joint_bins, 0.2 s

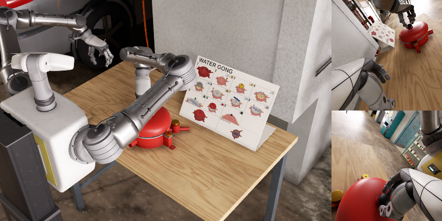R joints 102 28 -86 96 129 -103 -134, 508 -15 152, 0 0 -100, -77 -64 0, 32, tips 15 26 134, 26 74 135, 7 73 135, -11 43 71. L joints 105 87 -112 100 138 -46 -51, 608 402 177, 0 0 -100, -49 87 0, 49, tips 13 -18 134, 25 -84 135, 7 -83 135, -11 -43 71. Torso joints 671. Base. Camera -487 -1056 1273, 57 54 -62, 66 -75 -3

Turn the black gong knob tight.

128 128 128 128 128 128 128 62 128 130 128 128 125 128 128 124 128 128 128 128 128 128 128 128 128 128 128 121 128 128 128 128 128 128 128 128 128 128 128 128 128 128 128 128
